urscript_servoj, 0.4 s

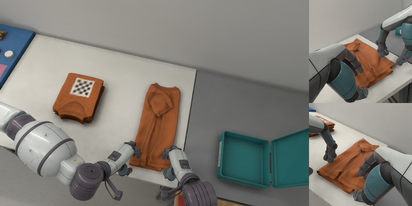R joints -36 73 72 130 85 -48 22, 546 -439 62, 7 27 -96, 99 11 11, 41, tips 21 27 153, 30 89 155, 6 89 154. L joints 125 5 -93 122 39 -86 110, 534 -305 67, 9 -30 -95, -96 24 -16, 42, tips 21 -27 153, 30 -89 155, 6 -89 154. Torso joints 273. Base. Camera 311 -360 986, 48 1 -88, 15 -99 7
servoj([-0.6227, 1.2731, 1.2652, 2.2767, 1.4856, -0.8315, 0.3831]) # right
rq_move(167) # right
set_thumb([0.021, 0.027, 0.153]) # right
set_index([0.030, 0.089, 0.155]) # right
set_middle([0.006, 0.089, 0.154]) # right
servoj([2.1873, 0.0849, -1.6188, 2.1308, 0.6791, -1.5075, 1.9167]) # left
rq_move(166) # left
set_thumb([0.021, -0.027, 0.153]) # left
set_index([0.030, -0.089, 0.155]) # left
set_middle([0.006, -0.089, 0.154]) # left
set_torso([0.273])
set_base([0.000, 0.000, 0.0000])

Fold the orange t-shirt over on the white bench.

servoj([-0.6220, 1.2557, 1.2630, 2.2854, 1.4844, -0.8297, 0.3848]) # right
set_middle([0.006, 0.088, 0.154]) # right
servoj([2.1865, 0.0842, -1.6192, 2.1303, 0.6781, -1.5079, 1.9166]) # left
rq_move(165) # left
set_index([0.030, -0.089, 0.154]) # left
set_base([0.000, 0.000, -0.0001])
